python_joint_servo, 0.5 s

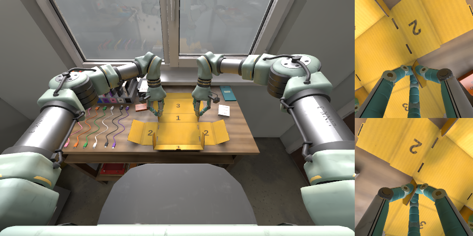R joints 96 17 -112 66 -95 100 102, 552 -110 54, -26 5 -97, -1 100 5, 0, tips 0 -8 146, 5 4 146, -6 4 145. L joints 87 16 -93 64 -116 114 100, 551 94 53, -26 -5 -96, -1 100 -5, 0, tips 0 11 145, 5 -2 146, -5 -2 146. Torso joints 244. Base. Head 0 49. Camera 106 0 536, 65 0 -76, 0 -100 0
right.servo_j([1.672, 0.292, -1.947, 1.145, -1.649, 1.738, 1.780])
right.gripper.move(0.000)
right.move_thumb(0.000, -0.008, 0.146)
right.move_index(0.005, 0.004, 0.146)
right.move_middle(-0.006, 0.004, 0.145)
left.servo_j([1.517, 0.288, -1.620, 1.125, -2.024, 1.992, 1.749])
left.gripper.move(0.000)
left.move_thumb(0.000, 0.011, 0.145)
left.move_index(0.005, -0.002, 0.146)
left.move_middle(-0.005, -0.002, 0.146)
torso.move(0.244)
base.move(0.000, 0.000, 0.000)
head.move(0.000, 0.854)

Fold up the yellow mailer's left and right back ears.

right.servo_j([1.722, 0.480, -1.916, 1.727, -1.976, 1.412, 2.407])
right.gripper.move(0.025)
right.move_thumb(0.000, 0.015, 0.131)
right.move_index(-0.018, -0.016, 0.124)
right.move_middle(0.018, -0.014, 0.124)
left.servo_j([1.461, 0.478, -1.529, 1.707, -2.323, 1.805, 2.240])
left.gripper.move(0.026)
left.move_thumb(0.000, -0.009, 0.132)
left.move_index(-0.023, 0.013, 0.121)
left.move_middle(0.024, 0.014, 0.121)
